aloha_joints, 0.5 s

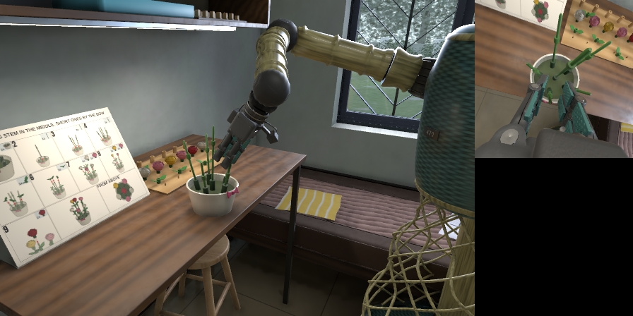R joints 106 24 72 107 -107 -92 117, 763 -28 175, 42 -33 -84, -57 -82 3, 31. Torso joints 611. Camera 839 855 493, -11 -93 -34, -99 11 2
[1.851, 0.424, 1.265, 1.869, -1.873, -1.598, 2.040, 0.28, 0.611]

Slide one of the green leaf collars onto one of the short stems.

[1.915, 0.529, 1.323, 1.934, -1.762, -1.611, 1.913, 0.28, 0.611]
